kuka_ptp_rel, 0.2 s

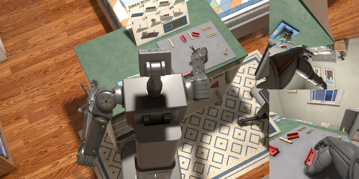R joints 25 13 0 40 -25 -24 97, 616 -383 24, 53 22 -82, 38 -92 0, 44, tips 12 0 105, 12 78 106, 5 36 63, -8 34 56, -18 33 50. L joints -51 23 10 125 -102 -5 -14, 341 346 229, 88 38 28, -45 52 72, 81, tips 13 10 103, 18 -89 104, 3 -90 105, -11 -90 102, -24 -88 86. Torso joints 914. Base. Camera -546 105 1866, 45 -2 -90, -9 -100 -3

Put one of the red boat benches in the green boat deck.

R: PTP_REL {A1 0.39, A2 -0.13, A3 0.14, A4 -0.82, A5 -0.66, A6 0.42, A7 0.44}
R: GRIP(43.7)
L: PTP_REL {A1 -0.07, A2 0.06, A3 -0.03, A4 0.03, A5 -0.03, A6 -0.10, A7 0.05}
